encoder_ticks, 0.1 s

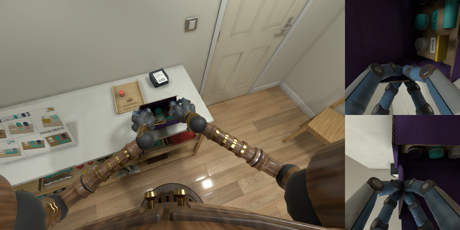R joints 79 36 -124 119 -10 -51 3, 646 -71 145, 80 27 -54, 14 79 60, 7, tips 0 -13 178, 11 2 179, -2 13 176, -11 -3 178. L joints 85 30 -135 123 -32 -77 114, 594 136 145, 83 15 -54, -25 -76 -59, 4, tips 0 11 179, 11 0 177, -3 -13 178, -13 -1 179. Torso joints 551. Base. Camera 101 -5 920, 52 -4 -85, -8 -100 0
2944,2454,637,3399,1937,1465,2083,7,0,-13,178,11,2,179,-2,13,176,-11,-3,178,3021,2388,509,3445,1681,1171,3350,4,0,11,179,11,0,177,-3,-13,178,-13,-1,179,551,0,0,2048

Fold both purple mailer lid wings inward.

2993,2477,576,3367,1889,1585,2111,0,0,-4,173,-6,-7,168,-1,9,173,3,3,170,2996,2454,457,3421,1633,1223,3442,0,-1,0,173,0,0,170,7,4,169,0,2,171,550,0,0,2048
